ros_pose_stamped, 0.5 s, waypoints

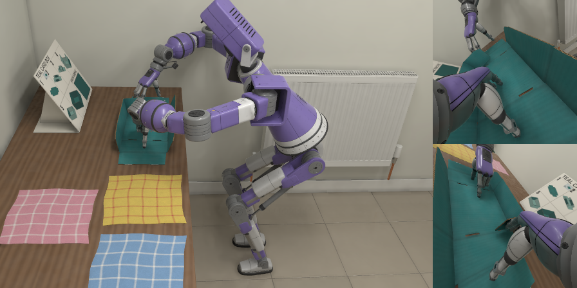R 539 -215 57, 0 0 -100, 74 68 0, 96, tips 15 -12 123, 21 104 125, 4 106 125, -13 107 121. L 550 62 12, 1 -1 -100, 0 100 -1, 73, tips 15 14 122, 15 -105 123, 6 -43 74, -10 -40 66. Base. Camera 466 1730 1051, -11 -84 -54, -99 9 6
right_pose: {position: {x: 0.5386, y: -0.2155, z: 0.0567}, orientation: {x: 0.402, y: 0.915, z: 0.001, w: 0.000}}
right_gripper: {position: 0.0960}
right_thumb: {thumb_x: 0.0150, thumb_y: -0.0124, thumb_z: 0.1229}
right_index: {index_x: 0.0206, index_y: 0.1038, index_z: 0.1248}
right_middle: {middle_x: 0.0044, middle_y: 0.1064, middle_z: 0.1253}
right_ring: {ring_x: -0.0125, ring_y: 0.1067, ring_z: 0.1214}
left_pose: {position: {x: 0.5502, y: 0.0619, z: 0.0123}, orientation: {x: 0.002, y: 1.000, z: -0.003, w: 0.006}}
left_gripper: {position: 0.0731}
left_thumb: {thumb_x: 0.0148, thumb_y: 0.0137, thumb_z: 0.1222}
left_index: {index_x: 0.0150, index_y: -0.1055, index_z: 0.1234}
left_middle: {middle_x: 0.0063, middle_y: -0.0433, middle_z: 0.0740}
left_ring: {ring_x: -0.0099, ring_y: -0.0404, ring_z: 0.0657}
base: {forward: 0.0000, left: 0.0000, turn_left: 0.000}

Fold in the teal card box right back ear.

right_pose: {position: {x: 0.5456, y: -0.1782, z: 0.0558}, orientation: {x: 0.401, y: 0.916, z: 0.000, w: -0.001}}
right_thumb: {thumb_x: 0.0146, thumb_y: -0.0125, thumb_z: 0.1230}
right_index: {index_x: 0.0225, index_y: 0.1055, index_z: 0.1246}
right_middle: {middle_x: 0.0044, middle_y: 0.1066, middle_z: 0.1253}
right_ring: {ring_x: -0.0126, ring_y: 0.1064, ring_z: 0.1212}
left_pose: {position: {x: 0.5491, y: 0.0642, z: -0.0011}, orientation: {x: 0.003, y: 1.000, z: 0.002, w: 0.001}}
left_gripper: {position: 0.0583}
left_thumb: {thumb_x: 0.0140, thumb_y: 0.0075, thumb_z: 0.1235}
left_index: {index_x: 0.0163, index_y: -0.0912, index_z: 0.1267}
left_middle: {middle_x: 0.0064, middle_y: -0.0431, middle_z: 0.0738}
left_ring: {ring_x: -0.0100, ring_y: -0.0413, ring_z: 0.0649}
